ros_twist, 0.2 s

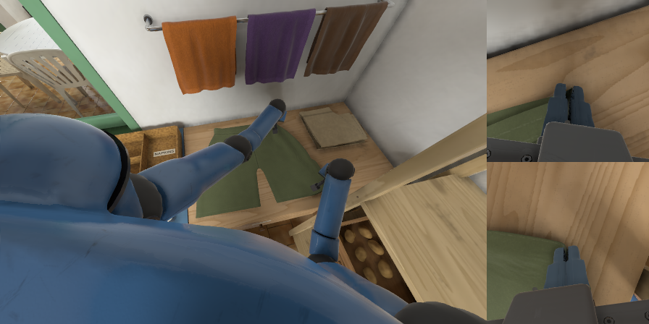R 523 -216 845, 35 -18 -92, -46 -89 0, 3. L 802 110 834, 54 4 -84, 7 -100 0, 7. Base. Head 22 60. Camera 92 25 1537, 46 19 -87, 37 -93 0

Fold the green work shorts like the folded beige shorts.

right_twist: {linear: {x: -0.007, y: 0.031, z: 0.086}, angular: {x: -0.01, y: -0.05, z: 0.08}}
right_gripper: {position: 0.002}
left_twist: {linear: {x: -0.010, y: 0.012, z: 0.049}, angular: {x: -0.02, y: 0.04, z: 0.11}}
left_gripper: {position: 0.008}
cmd_vel: {linear: {x: 0.000, y: 0.000}, angular: {z: 0.00}}
head: {pan: 0.00, tilt: 0.00}
